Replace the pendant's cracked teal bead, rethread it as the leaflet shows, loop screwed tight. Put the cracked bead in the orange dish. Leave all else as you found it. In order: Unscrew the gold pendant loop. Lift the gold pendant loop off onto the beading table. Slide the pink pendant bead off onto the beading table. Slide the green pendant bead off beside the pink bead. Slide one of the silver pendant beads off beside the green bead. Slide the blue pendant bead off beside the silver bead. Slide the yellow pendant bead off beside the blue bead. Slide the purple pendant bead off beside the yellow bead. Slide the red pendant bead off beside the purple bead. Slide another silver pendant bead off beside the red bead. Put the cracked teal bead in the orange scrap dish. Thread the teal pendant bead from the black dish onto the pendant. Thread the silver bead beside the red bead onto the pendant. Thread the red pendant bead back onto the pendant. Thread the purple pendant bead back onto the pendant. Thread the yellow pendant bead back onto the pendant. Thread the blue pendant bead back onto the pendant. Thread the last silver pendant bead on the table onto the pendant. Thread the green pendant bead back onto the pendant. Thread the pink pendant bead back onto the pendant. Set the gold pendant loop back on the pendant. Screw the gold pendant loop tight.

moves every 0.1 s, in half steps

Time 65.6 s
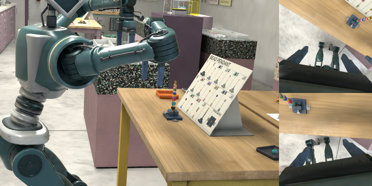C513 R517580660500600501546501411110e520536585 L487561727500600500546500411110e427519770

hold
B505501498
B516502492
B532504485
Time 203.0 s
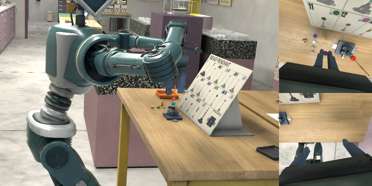C513 R535580633500600500539500408110e517548564 L540605729500600500518500402015e485557780

L508398456
L512404443
L514426426
L515454416
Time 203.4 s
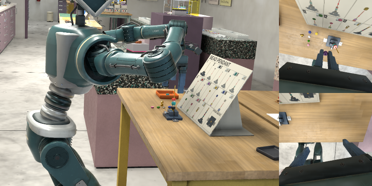C513 R535580633500600500539500408110e517548564 L542588716499600500518500402015e491546771

L514480424
L512494443
L505502473
L500502492
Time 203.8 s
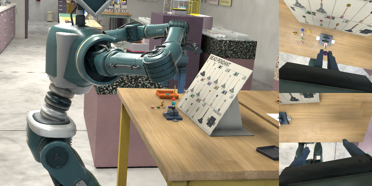C513 R535580633500600500539500408110e517548564 L544586706500600500518500402015e496544761

hold
hold
L500518500
L500532500
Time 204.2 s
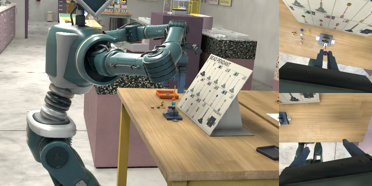C513 R535580633500600500539500408110e517548564 L544589706500600500518500402015e496545761

L500534500
L500528500
L500540500e501514504
L500556500e499520506
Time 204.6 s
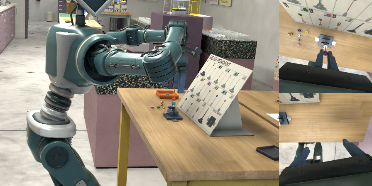C513 R535580633500600500539500408110e517548564 L544596706500600500518500402015e496548762

L498564500
L498558500
L500538500
L500518500
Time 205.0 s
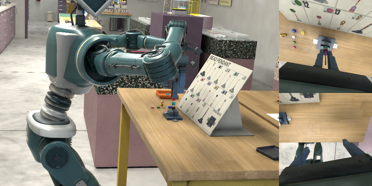C513 R535580633500600500539500408110e517548564 L544606706500600500518500402015e496554763

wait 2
L500500500
hold
L500500500500500500511
hold
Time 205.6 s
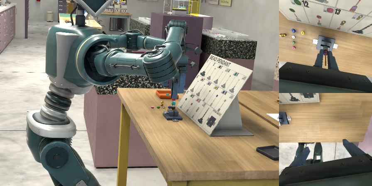C513 R535580633500600500539500408110e517548564 L544607706500600500518500402019e496554763

hold
hold
L500496500
L500480500
L500458500
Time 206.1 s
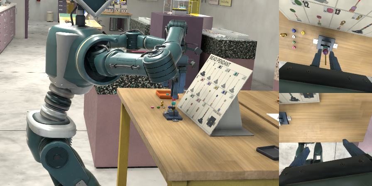C513 R535580633500600500539500408110e517548564 L544605706500600500518500402026e496553763

L500432500
L501416504
L503416526
L504430552
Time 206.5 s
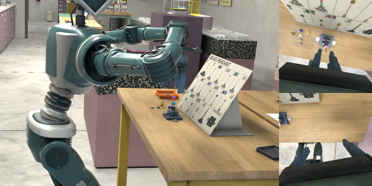C513 R535580633500600500539500408110e517548564 L544589708500600500518500402026e495545763

L506472576
L507516588
L506562576
L505588556
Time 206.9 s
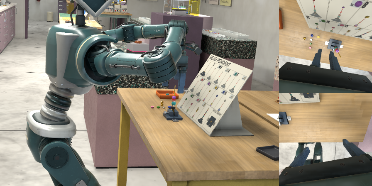C513 R535580633500600500539500408110e517548564 L546590724500600500518500402026e490547773

L502602542
L503600538
L502598534
L502592530
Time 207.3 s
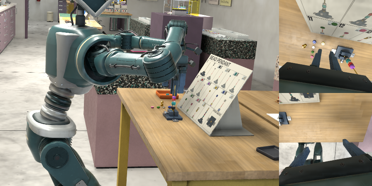C513 R535580633500600500539500408110e517548564 L546612732499600500518500402026e487558778

L501572518
L500548508
L500526502
L500512502
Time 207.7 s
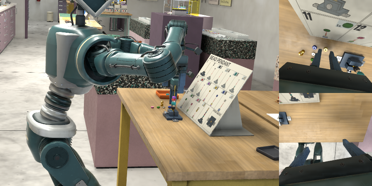C513 R535580633500600500539500408110e517548564 L546623735499600500518500402026e486563779

hold
L500500500
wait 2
L500520498
L500538498500500498486
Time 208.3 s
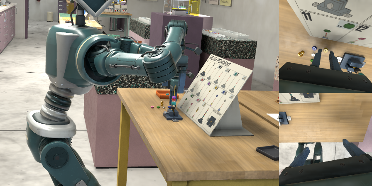C513 R535580633500600500539500408110e517548564 L546624735500600500518500402026e486564779

L500534500
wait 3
L500500500500500500495
hold
hold
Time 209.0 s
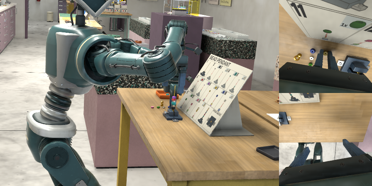C513 R535580633500600500539500408110e517548564 L546629735500600500518500402015e486566779

L500478498
L499450496
L500420488
L498402480
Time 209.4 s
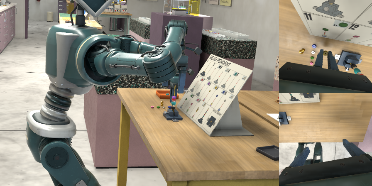C513 R535580633500600500539500408110e517548564 L546617733501600500518500402015e486562779

L498390468500500502500
L496390460
L497396452
L495406442
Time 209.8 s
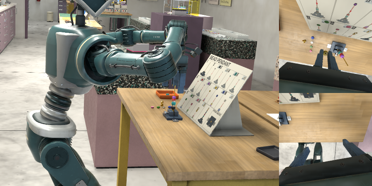C513 R535580633500600500539500408110e517548564 L546595724500600500518500402015e489551774

L496428423
L493454412
L495478422
L495494442
